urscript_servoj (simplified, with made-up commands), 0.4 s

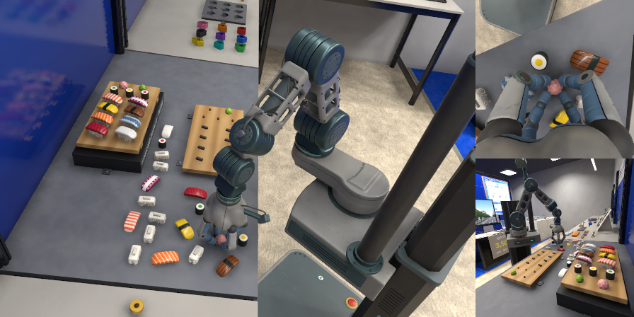R joints -4 -83 22 123 0 35 20, 247 337 819, 0 1 -100, 40 91 1, 26, tips 0 -22 158, 23 0 157, 0 23 158, -22 0 157. Torso joints 550. Base. Camera -125 830 1660, 44 -60 -67, -72 -68 13
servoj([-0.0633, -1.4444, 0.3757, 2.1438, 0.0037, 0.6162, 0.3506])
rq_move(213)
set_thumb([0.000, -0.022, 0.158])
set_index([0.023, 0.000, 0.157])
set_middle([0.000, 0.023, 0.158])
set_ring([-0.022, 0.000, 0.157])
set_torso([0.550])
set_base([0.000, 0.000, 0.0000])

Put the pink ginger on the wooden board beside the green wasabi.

servoj([0.0116, -1.4207, 0.2181, 2.1663, 0.0038, 0.7486, 0.2262])
rq_move(237)
set_thumb([0.000, -0.020, 0.157])
set_index([0.020, 0.000, 0.156])
set_middle([0.000, 0.019, 0.156])
set_ring([-0.019, 0.000, 0.156])
set_base([0.000, 0.000, -0.0001])
